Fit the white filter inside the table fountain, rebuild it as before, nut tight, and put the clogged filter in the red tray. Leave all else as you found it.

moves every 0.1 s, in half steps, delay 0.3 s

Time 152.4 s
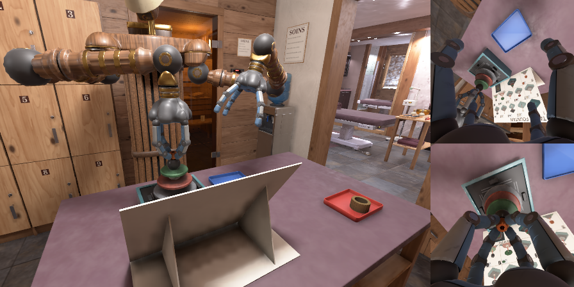C519 R469562406500600500575500434021t500479678i521500678m500520678r480501677e365497411 L529540450470594483582534546196t500610679i610500679m500390679r390500678e587515550

R496496503500590500500
R496496503500590500500e500502500
R496496503500592500500
R496496503500592500500e504496499 Le499500492
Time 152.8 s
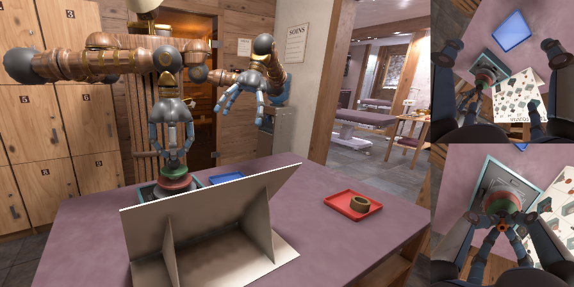C519 R469562406500600500514500401021t500479678i520500678m500520678r479501678e365496411 L529540450470594483582534546196t500610679i610500679m500390679r390500678e587515550

R496496503500582498500
R496496503500546500500
R496496503500514500500
hold
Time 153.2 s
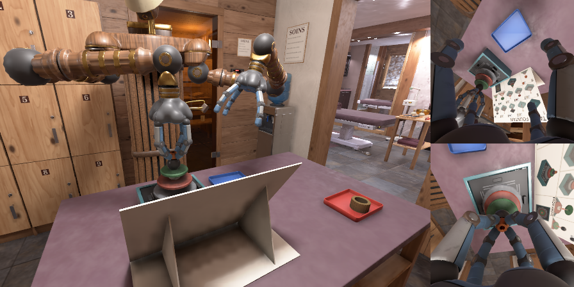C519 R469562406500600500446500416021t500479678i520500678m500520678r479500678e365496411 L528540450470594483582534546196t500610679i610500679m500390679r390500678e587515550

hold
Rt500513492i481500489m499481489r518499490
Rt500504498i494500497m500494497r505500497
R496496503500498500500t500499500i501500500m500501500r499500500
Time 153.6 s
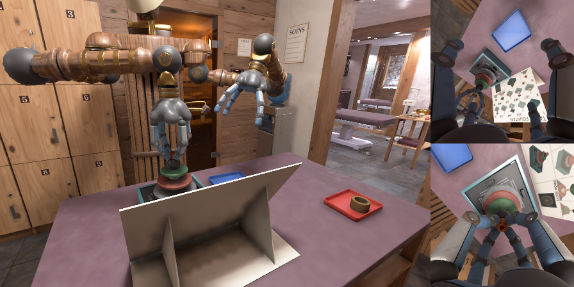C519 R469562406500600500430500429021t500479678i520500678m500520678r479500678e365496411 L529540450470594483582534546196t500610679i610500679m500390679r390500678e587515550

R496496503500492500500t500499500i501500500m500501500r499500500
R496496503500460500500t500499500i501500500m500501500r499500500e502500500
R496498503500424500500t500498499i501500499m500502499r498500499
R498500500500408500500t500497499i502500499m500503499r497500499e506502499 Le499500492
R498500500500408500500t500497499i502499499r497500500
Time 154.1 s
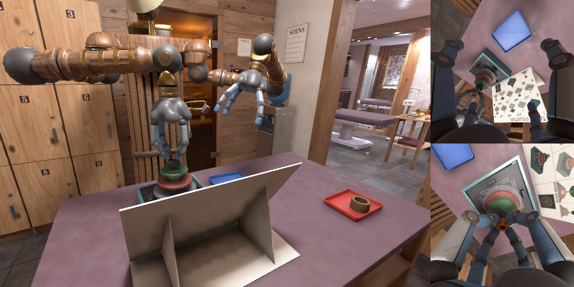C519 R469562406500600500435500424026t500477679i523500679m500523678r477500678e365496411 L529540450470594483582534546196t500610679i610500679m500390679r390500678e587515550

R498498500500410500500t500499500r499500500e504504499
R496498503500410500500t500499501m500501501r499500501
R496498503500408500500t500499501i501500501m500501501r498500501e504502499
R496498503500408500500i501500501m500501501
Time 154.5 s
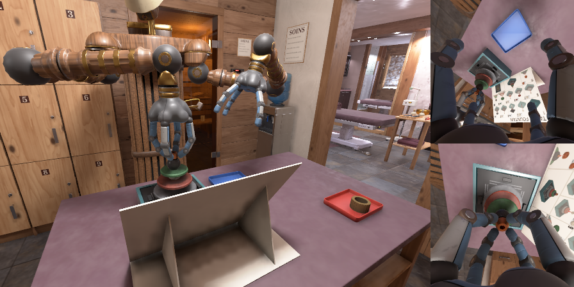C519 R469562406500600500498500400032t500474678i525500678m500525677r475500677e365496411 L529540450470594483582534546196t500610679i610500679m500390679r390500678e587515550

R498498500500410500500i501500501m500501500e504500499
R498500500500410500500
R498498500500410500500i501500500e506502499
R496498503500410500500
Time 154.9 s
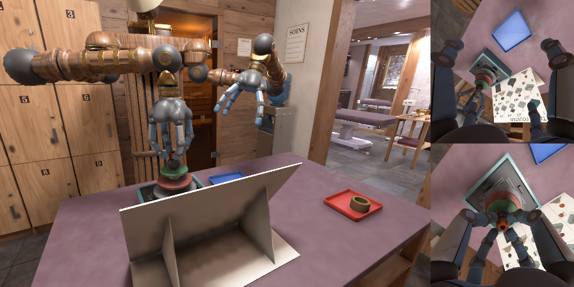C519 R469562406500600500564500423034t500473679i527500678m500527679r473500678e365496411 L528540450470594483582534546196t500610679i610500679m500390679r390500678e587515550

R496498503500410500500e504502499
R496498503500408500500
R498498500498408500500e504498501
R498498502500410500500
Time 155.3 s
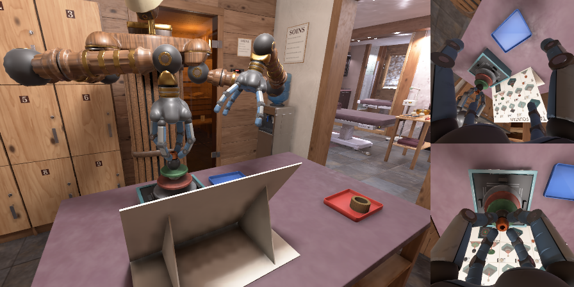C519 R469562406500600501599500483035t500473679i528500679m500527678r473500678e365497411 L529540450470594483582534546196t500610679i610500679m500390679r390500678e587515550

R496498503500410500500e502504500
R496498501500410500500
R496498501500410500500e504502499
R498500502500410500500
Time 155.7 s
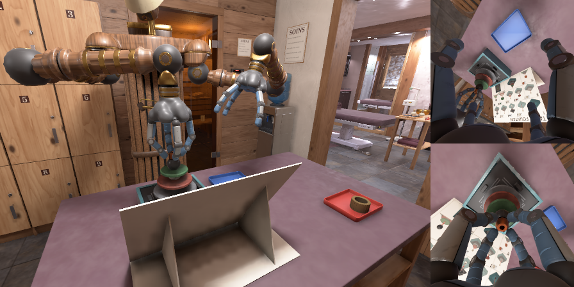C519 R469562406500600501586500551035t500473679i528500679m500527678r473500678e365497411 L529540450470594483582534546196t500610679i610500679m500390679r390500678e587515550

R498498502500408500500e504502499
R498498502500408500500
R496498501500410498500e502500498
R496500503500410498500
